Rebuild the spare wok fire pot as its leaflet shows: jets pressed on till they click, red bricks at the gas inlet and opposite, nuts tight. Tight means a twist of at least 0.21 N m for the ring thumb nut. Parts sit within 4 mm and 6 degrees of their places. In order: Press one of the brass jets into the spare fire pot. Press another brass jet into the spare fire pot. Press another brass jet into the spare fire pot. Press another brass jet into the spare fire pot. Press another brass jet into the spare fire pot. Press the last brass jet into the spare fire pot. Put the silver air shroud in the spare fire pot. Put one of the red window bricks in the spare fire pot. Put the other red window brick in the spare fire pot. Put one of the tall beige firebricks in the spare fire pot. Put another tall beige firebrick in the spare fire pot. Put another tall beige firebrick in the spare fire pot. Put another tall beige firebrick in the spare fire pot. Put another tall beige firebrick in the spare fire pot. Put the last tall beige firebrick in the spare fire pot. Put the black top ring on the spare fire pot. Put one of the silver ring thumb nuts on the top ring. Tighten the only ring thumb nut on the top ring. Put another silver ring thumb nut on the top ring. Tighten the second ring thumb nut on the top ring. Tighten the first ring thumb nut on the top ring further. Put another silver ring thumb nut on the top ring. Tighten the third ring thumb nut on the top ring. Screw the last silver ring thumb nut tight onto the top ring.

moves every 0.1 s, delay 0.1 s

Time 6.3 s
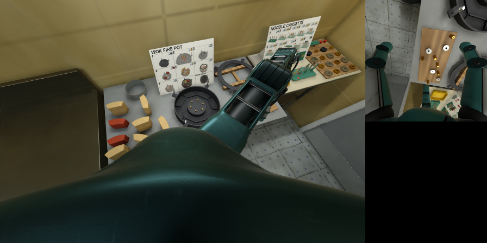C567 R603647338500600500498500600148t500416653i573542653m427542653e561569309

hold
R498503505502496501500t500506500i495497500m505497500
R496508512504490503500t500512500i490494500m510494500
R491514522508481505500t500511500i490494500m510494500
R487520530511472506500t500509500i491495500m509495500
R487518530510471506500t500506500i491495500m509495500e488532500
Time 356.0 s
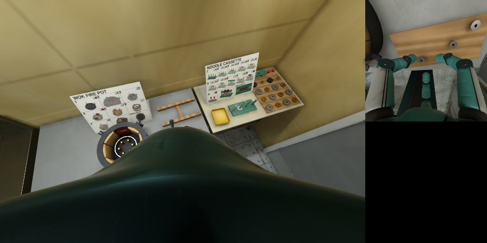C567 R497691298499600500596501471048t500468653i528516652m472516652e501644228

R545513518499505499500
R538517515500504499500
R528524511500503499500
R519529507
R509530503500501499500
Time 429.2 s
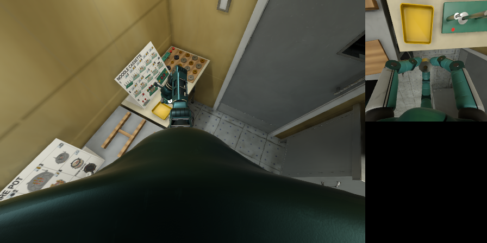C567 R484683366499600508587497548021t500480651i516509651m484509651e502621304

Ri469479475m530479476 B500500427
Ri469479475m530479476 B500500432
Ri469479475m530479476 B500500438
Ri469479475m530479476 B500500444
Ri469478476m530479477 B500500452
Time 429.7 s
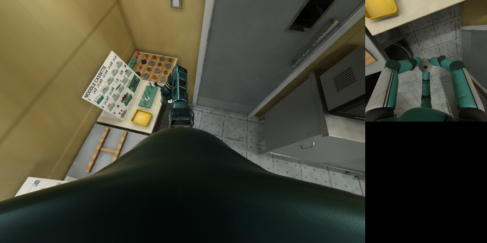C567 R484683366499600508587497548021t500480651i516509651m484509651e502621305

R499500499i469478476m530479477 B500500459
Ri469478476m530479477 B500500468
Ri469478475m530479476 B500500476
R499499500i469478475m530479477 B500500486
R498500500i469478475m530479477 B499500494
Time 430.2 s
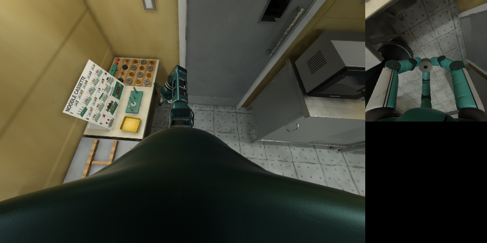C567 R484683366499600508587497548021t500480651i516509651m484509651e502621304

Ri469478476m530479477 B495500499
Ri469478476m530479477 B487500500
Ri469478476m530479477 B477500500
Ri469478475m530479477 B468500500
Ri469478475m530479477 B459500500
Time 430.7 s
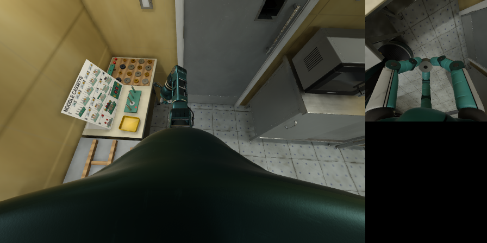C567 R483684366499600507587498548021t500480651i516509651m484509651e502621303

Ri469478476m530479477 B451500500
Ri470478476m530479477 B443500500
Ri470478475m530479477 B438500500
Ri470478475m529479477 B434500500
Ri470478475m529479477 B431500500
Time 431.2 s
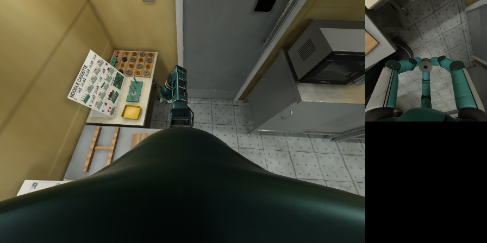C567 R483683366499600508587497548021t500480651i516509651m484509651e502621304

Ri470478475m529479477 B428500499
Ri470478475m529479477 B427500499
Rt500529481i470478475m529479477 B428500499
R500499500i470478475m529479477 B431500500
Ri470478475m529479477 B434500500
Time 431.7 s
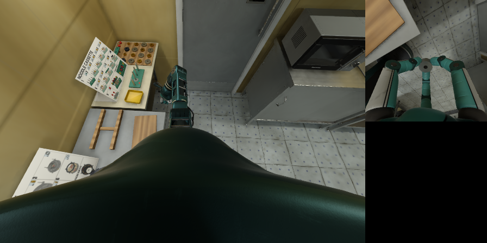C567 R483683366499600508587497548021t500480651i516509651m484509651e502621305

Rt500529482i470478476m529479478 B439500500
Ri470478476m529479478 B444500500
Ri470478476m529479478 B451500500
Ri470478476m529479478 B459500500
Ri470478476m529479478 B469500500
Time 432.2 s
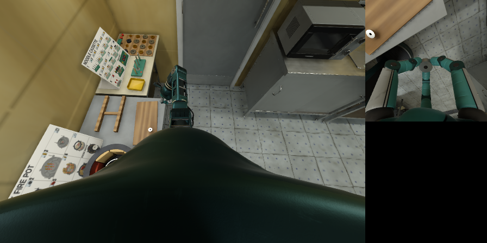C567 R483683367499600508587497548021t500480651i516509651m484509651e502621305

Ri470478476m529479478 B478500500
Ri470478476m529479478 B488500500
Ri470478476m529479478 B496500501
Ri470478476m529479478 B500500506
Ri470477476m529479478 B500500515
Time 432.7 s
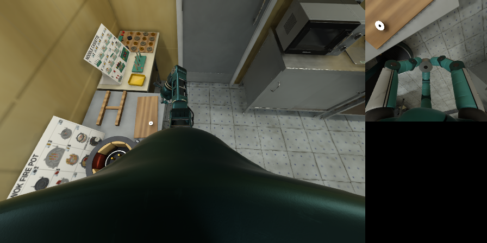C567 R483683367499600508587497548021t500480651i516509651m484509651e502621305

Ri470477476m529479478 B500500525
R499499498i470477476m529479478 B500500533
Ri470477476m529479478 B500500541
Ri470477476m529479478 B500500548
R499500500i470477476m529479478 B500500555
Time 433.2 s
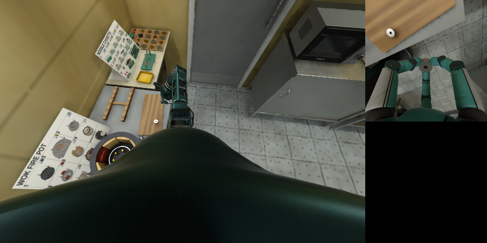C567 R483683366499600508587497548021t500480651i516509651m484509651e502621305

Ri470477476m529479478 B500500561
R499500500i470477476m529479478 B500500568
Ri470477476m529479478 B500500573
Ri470477476m529479478 B500500577
Ri470477476m529479478 B500500581
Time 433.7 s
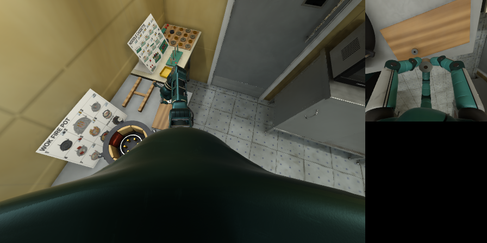C567 R483683366499600508587497548021t500480651i516509651m484509651e502621304

Ri470477476m528479478 B500500584
R500499500i470477476m528479478 B500500585
Ri470477476m528479478 B500500586
Ri470477476m528479478 B500500586
Ri470477475m528479478 B500500587
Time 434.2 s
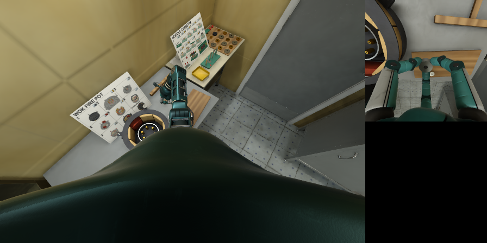C567 R483683366499600508587497548021t500480651i516509651m484509651e502621304

Ri470477475m528479478 B500500585
Ri470477475m528479478 B500500582
Ri470477475m528479478 B500500579
Ri470477476m528479479 B500500575
Ri470477476m528479479 B500500569
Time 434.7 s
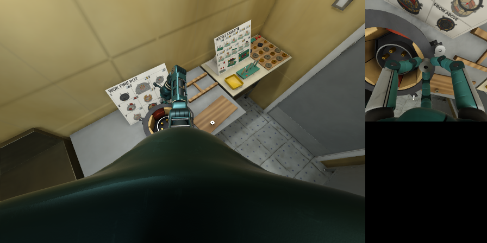C567 R483683366499600508587497548021t500480651i516509651m484509651e502621304

Ri470477476m528479479 B500500564
Ri470477475m528479478 B500500558
Ri470477475m528479478 B500500551
R501500500i470477476m528479479 B500500543
Ri470477476m528479479 B500500535
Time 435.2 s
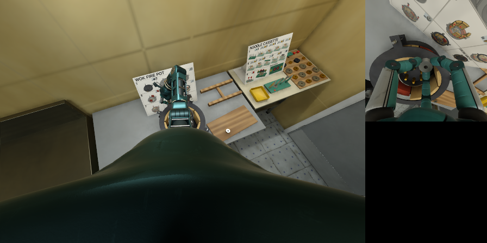C567 R483683366499600508587497548021t500480651i516509651m484509651e500621304

Ri470477476m528479479 B500500527
R501499500i470477476m528479479 B500500519
Ri470477476m528479479 B500500510
R502500500i470477476m528479479
Ri470477476m528479479
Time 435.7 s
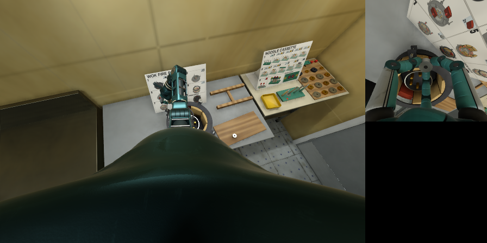C567 R483683366499600508587497548021t500480651i516509651m484509651e502621304

Ri470477476m528479479
Ri471477476m528479479
Ri471477476m528479479
R499499500i471476476m528479479
Ri471476476m527479479
Ri471476476m527479479
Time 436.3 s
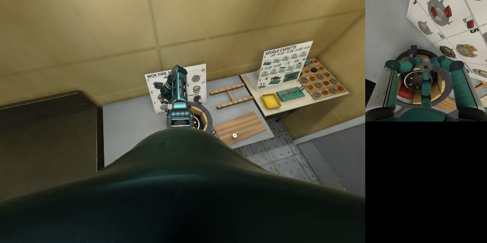C567 R483683366499600508587497548021t500480651i516509651m484509651e502621304

Ri471476476m527479479
Ri471476476m527479479
Ri471476476m527479479
R498502497i471476475m527479479
R496504494499499500500i471476475m527479479
R494507491498498500500i471476475m527479479
R492509489497498500500i471476475m527479479
R491510488497498499500i471476475m527479479
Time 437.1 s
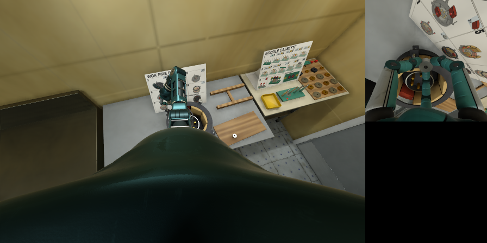C567 R482684364499600507587498550021t500480651i516509651m484509651e501622303

R492509488497498499500i471476475m527479479
R493507490i471476475m527479479
R495506492498499500500i471476475m527479479
Ri471476475m527479479
Ri471476475m527479479
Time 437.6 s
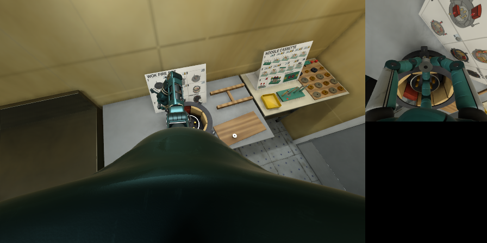C567 R478689359500600502585499552021t500480651i516509651m484509651e499624301

Ri471476475m527479479
R500500500i471476475m527479479
Ri471476475m527479479
Ri471476475m527479479
Ri471476476m527479480
Ri471476476m527479480
Ri471476475m527479479
Ri471476475m527478479
Ri471476475m527478479
R500502500i471476476m527478480
R500505499i471476476m527478480
